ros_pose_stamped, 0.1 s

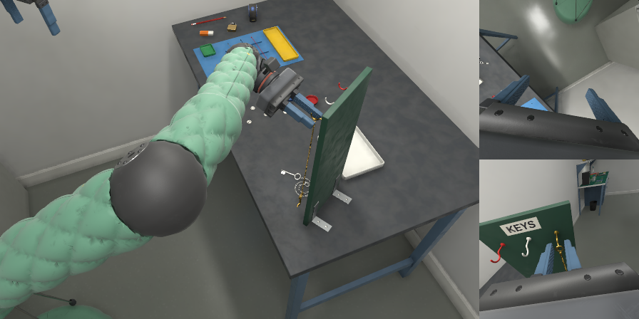R 744 -702 419, -19 -93 -30, -98 20 0, 22. L 641 -36 551, 0 0 -100, 0 100 0, 110. Camera 162 -852 1063, 51 31 -80, 46 -89 -5
right_pose: {position: {x: 0.7438, y: -0.7022, z: 0.4186}, orientation: {x: 0.509, y: -0.627, z: 0.373, w: 0.457}}
right_gripper: {position: 0.0217}
left_pose: {position: {x: 0.6410, y: -0.0355, z: 0.5509}, orientation: {x: 0.001, y: -1.000, z: -0.001, w: 0.001}}
left_gripper: {position: 0.1100}

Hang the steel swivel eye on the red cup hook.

right_pose: {position: {x: 0.7449, y: -0.6971, z: 0.4198}, orientation: {x: 0.509, y: -0.627, z: 0.373, w: 0.457}}
left_pose: {position: {x: 0.6409, y: -0.0355, z: 0.5509}, orientation: {x: 0.001, y: -1.000, z: -0.001, w: 0.001}}
